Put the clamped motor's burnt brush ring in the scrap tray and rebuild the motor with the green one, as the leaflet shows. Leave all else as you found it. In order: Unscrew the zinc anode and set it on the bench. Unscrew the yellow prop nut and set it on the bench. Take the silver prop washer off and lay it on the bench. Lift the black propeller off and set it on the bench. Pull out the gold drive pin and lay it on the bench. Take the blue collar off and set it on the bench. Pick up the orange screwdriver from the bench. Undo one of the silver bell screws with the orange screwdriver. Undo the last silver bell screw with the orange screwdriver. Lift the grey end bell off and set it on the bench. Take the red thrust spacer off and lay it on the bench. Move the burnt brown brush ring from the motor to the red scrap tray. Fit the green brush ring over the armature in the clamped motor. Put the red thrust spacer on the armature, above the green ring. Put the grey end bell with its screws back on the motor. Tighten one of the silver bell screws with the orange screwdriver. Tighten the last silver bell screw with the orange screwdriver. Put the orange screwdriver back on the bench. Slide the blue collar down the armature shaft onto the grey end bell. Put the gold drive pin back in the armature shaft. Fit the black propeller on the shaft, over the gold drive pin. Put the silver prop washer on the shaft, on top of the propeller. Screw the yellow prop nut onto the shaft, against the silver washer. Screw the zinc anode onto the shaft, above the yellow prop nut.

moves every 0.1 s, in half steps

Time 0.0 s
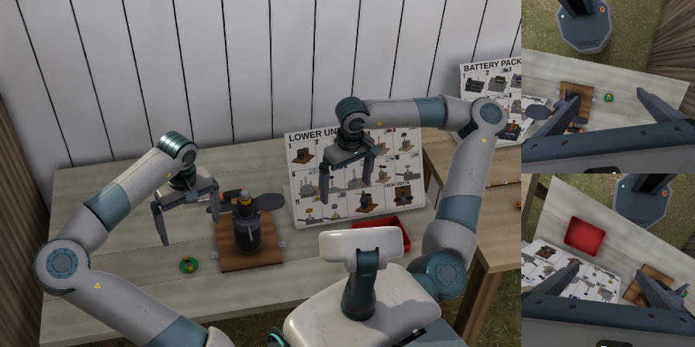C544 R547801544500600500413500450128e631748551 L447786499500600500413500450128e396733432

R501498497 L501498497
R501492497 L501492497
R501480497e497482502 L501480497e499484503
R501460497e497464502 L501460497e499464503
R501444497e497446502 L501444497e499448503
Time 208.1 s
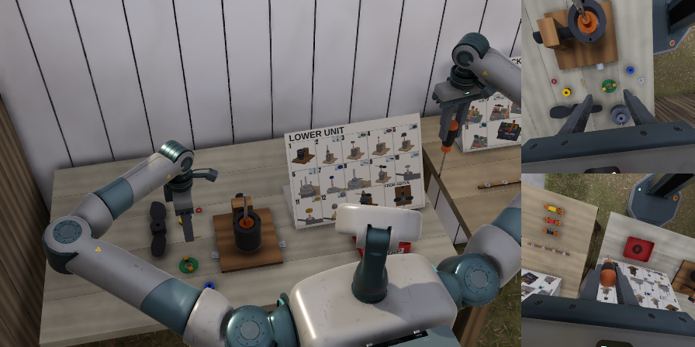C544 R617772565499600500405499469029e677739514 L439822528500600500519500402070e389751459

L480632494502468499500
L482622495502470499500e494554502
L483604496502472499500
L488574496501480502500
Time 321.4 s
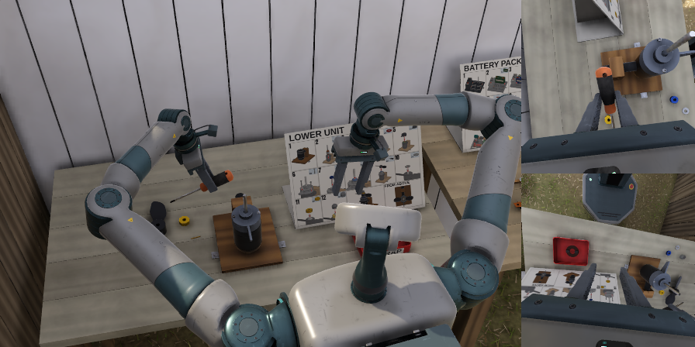C544 R547791534485599497403484480053e641738540 L454818570529595506519501402031e406752484

R624524511507504470500e551504477 L522592590495504534500
R593518507505504478500e538502481 L527594587494504532500
R554510503503502486500 L530596583494504532500
L527596575497504528500
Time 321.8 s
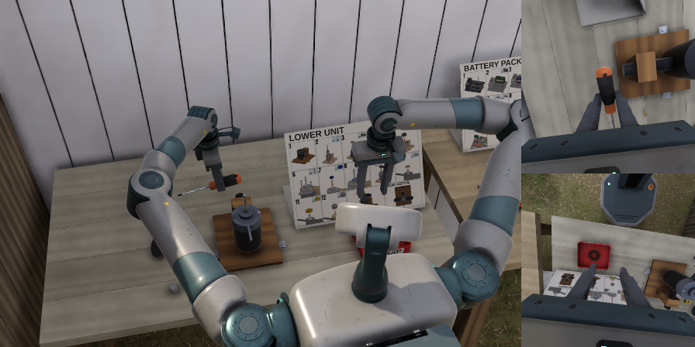C544 R564795536499600500402499482053e649739536 L459836587510600501516499401031e425757502

L522592560499504524500
L514588541499504517500
L506584520
L502574506500500504500
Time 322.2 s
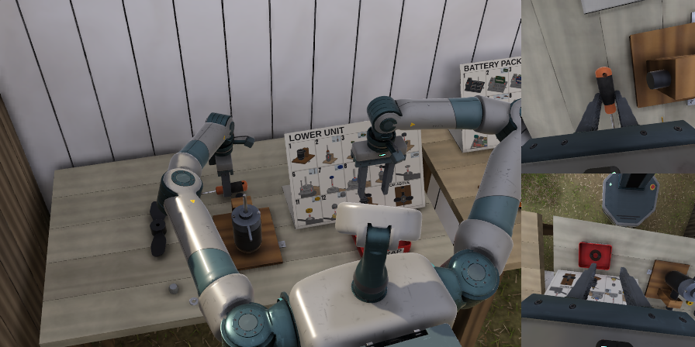C544 R565795536499600500402500482053e649739536 L461851594500600499514499401031e441766512

L499558498
L499538498
L499518498
hold
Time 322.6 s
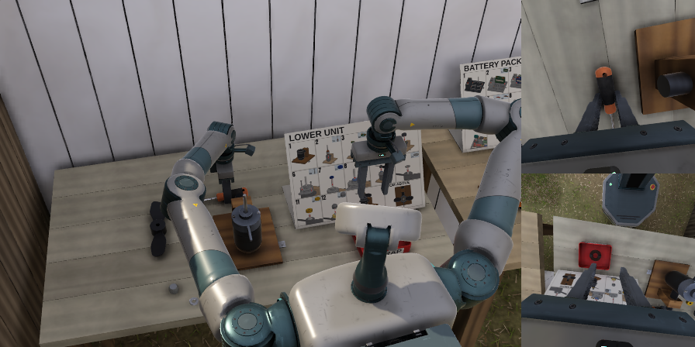C544 R564795536500600500402500482053e649739536 L461858594500600500515500401031e443771512

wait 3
L500498496
R495498496 L498500494
hold
R495498496 L496500493
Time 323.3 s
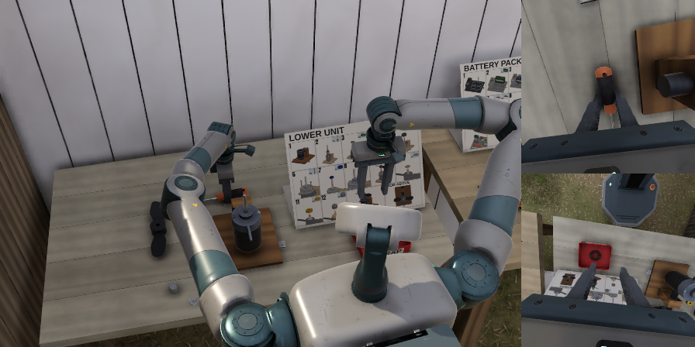C544 R564795536499600500402500482053e648739537 L461858594500600500515500401031e442771512

hold
L497500495
hold
hold
L498498497500500500519
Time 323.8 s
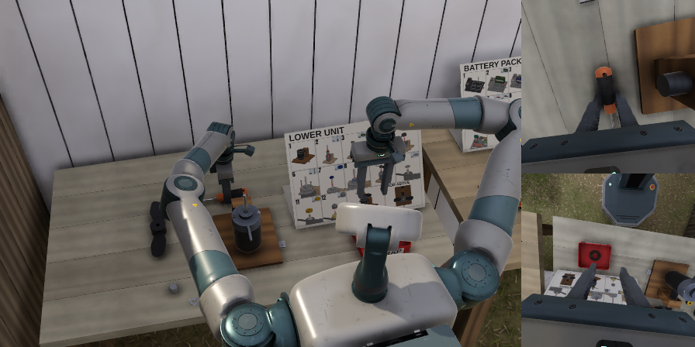C544 R564795536499600500402500482053e648739537 L461858594500600500515500401031e442772512

hold
hold
hold
L501490497
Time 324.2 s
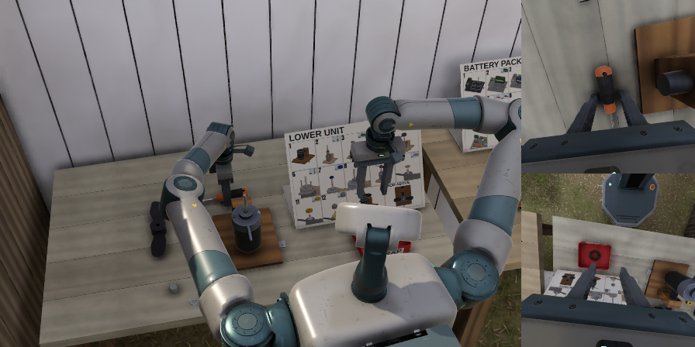C544 R564795536500600500402500482053e648739537 L461858594500600500515500401050e442772512

L501470497
L500444496
L499408491
L498384482500500500497
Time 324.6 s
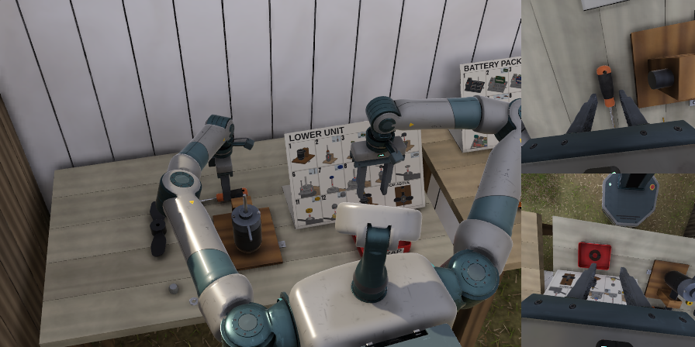C544 R564795536499600500402500482053e648739537 L461848593500600500515500401049e441767511

L498370468e471418481
L496368453
L493368445
L493370441500498500496
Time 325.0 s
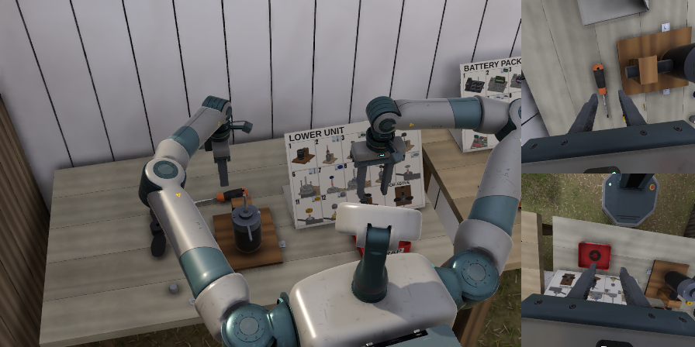C544 R564795536499600500402499482053e648739537 L460827586500600501515501401043e433752506

L493370441
L493372438
L493374433497498499500
L492382424497498499497e467432452
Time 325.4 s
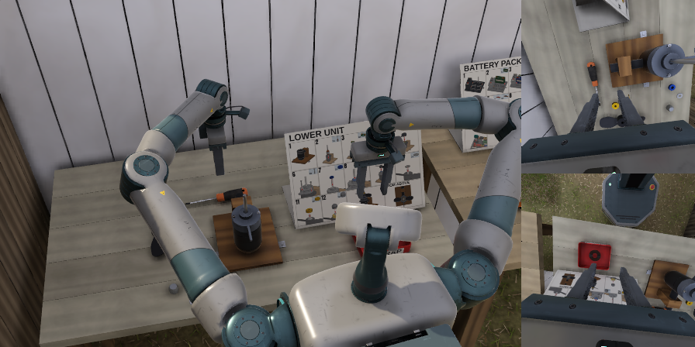C544 R564795536499600500402500482053e648739537 L459808578500600501516501401043e426740498

L491398408e455440441
L490420388e442448428
L487450373e431462418
L485474362
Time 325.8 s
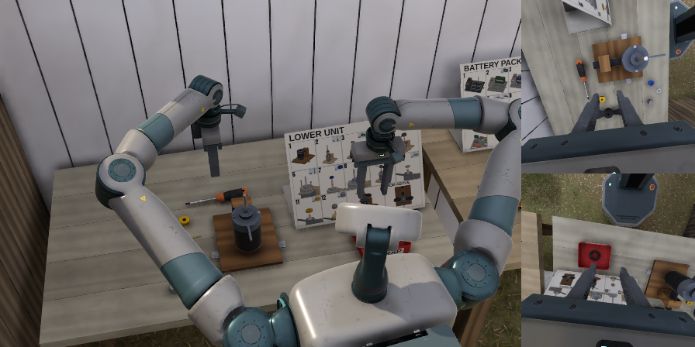C544 R564795536499600500402499482053e648739537 L457793559499600501516501401040e416730486

L485490358497498499500
L485496358
L487500357
L486506359
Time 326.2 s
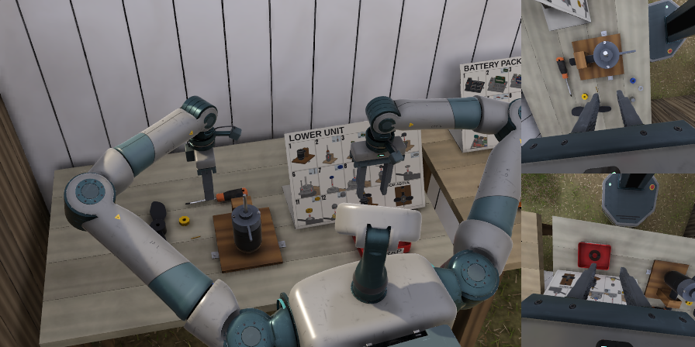C544 R564795536499600500402499482053e648739537 L455792538499600501517501402040e403728470

L487522361e439516413
L488546374497498499500e446524423
L490580399e454538444
L494608428e463552469
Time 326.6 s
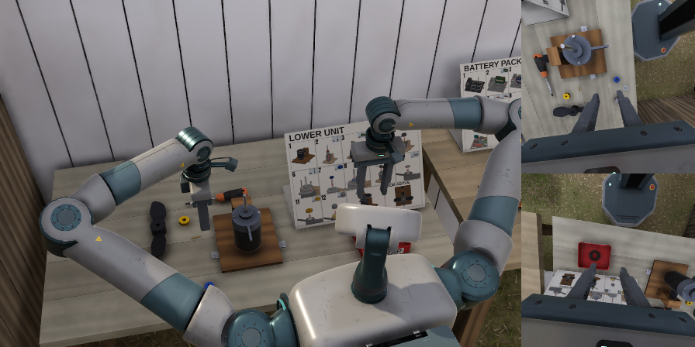C544 R564795536499600500402500482053e648739537 L453801516499600501518501402040e394731456

L497626454e473562491
L498634471499498498500e481566503
L500636478e485568510
L500636481e486568511
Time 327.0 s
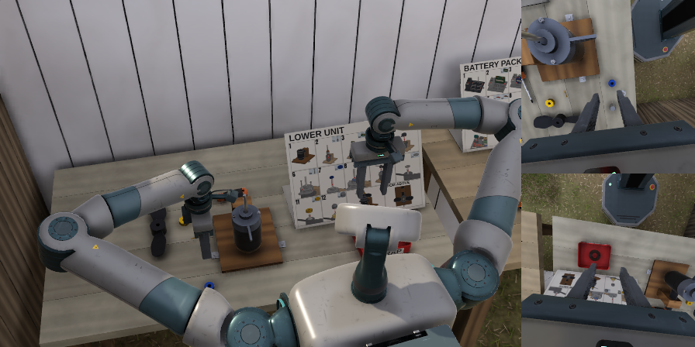C544 R564795536500600500402500482053e648739537 L452824511500600500519500402040e390741455

L500636481e492568517
R501498497 L500630481
L499614484500498500500
L500588486
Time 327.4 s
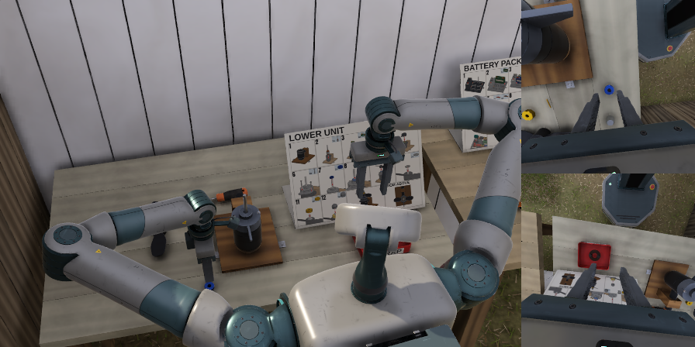C544 R564795536500600500402500482053e648739537 L452845508500600500520500402040e388753457

L501552490
hold
hold
hold
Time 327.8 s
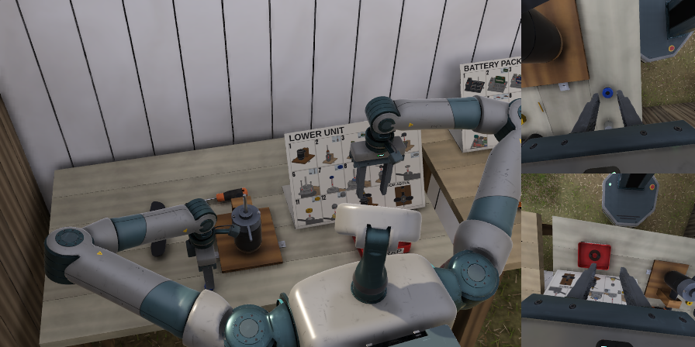C544 R564795536500600500402500482053e648739537 L452850507500600500520500402040e388756458

hold
hold
hold
L501498502
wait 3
